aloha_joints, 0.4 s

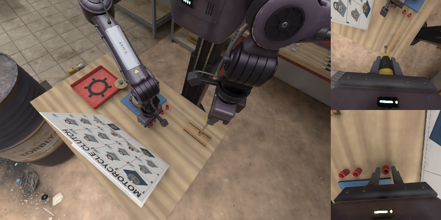R joints 78 1 -117 76 -60 -6 -103, 418 33 863, 0 0 -100, 100 0 0, 33. L joints 135 61 -126 133 -80 18 87, 359 248 1142, -1 1 -100, -94 -34 0, 29. Torso joints 863. Base. Camera 611 255 1539, -38 -28 -88, -65 76 4
[2.350, 1.060, -2.197, 2.317, -1.394, 0.311, 1.513, 0.26, 1.355, 0.011, -2.050, 1.334, -1.054, -0.104, -1.791, 0.30, 0.863, 0.000, 0.000, 0.000]

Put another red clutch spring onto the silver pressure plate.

[2.351, 1.060, -2.197, 2.318, -1.395, 0.311, 1.514, 0.00, 1.350, 0.016, -2.054, 1.336, -1.041, -0.112, -1.794, 0.00, 0.863, 0.000, 0.000, 0.000]
